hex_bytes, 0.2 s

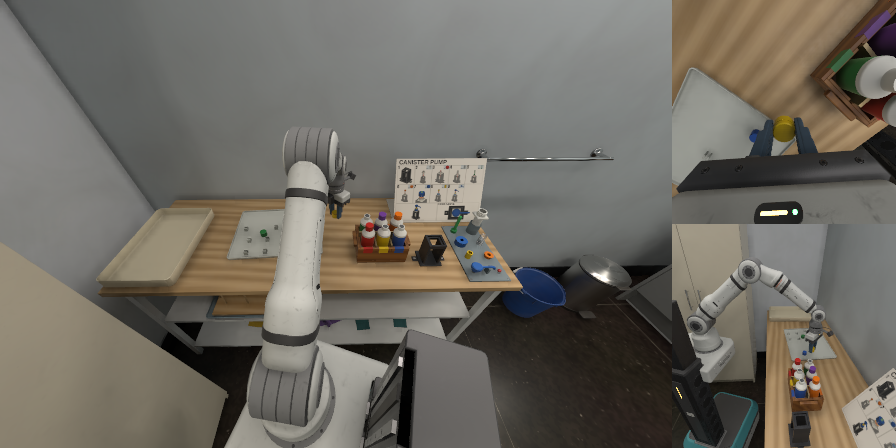R -2 605 711, 0 100 0, 74 0 -68, 29. Base. Head -72 43. Camera 750, 0 68 73, 100 0 0

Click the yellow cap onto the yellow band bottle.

89D9F26B8800800800FEC800800800800800
